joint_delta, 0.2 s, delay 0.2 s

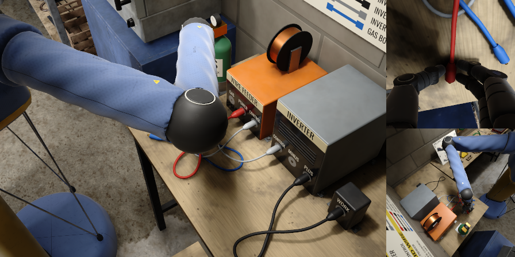R joints 63 84 -80 124 -69 -8 -12, 509 -489 26, 6 14 -99, -76 65 5, 21, tips 0 -22 177, 15 21 178, -15 21 178. Torso joints 777. Base. Camera -212 -1103 1011, 51 42 -75, 59 -80 -6

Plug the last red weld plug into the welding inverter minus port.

R500500500500500500500483t500507499i500496499m500494499 B500500500
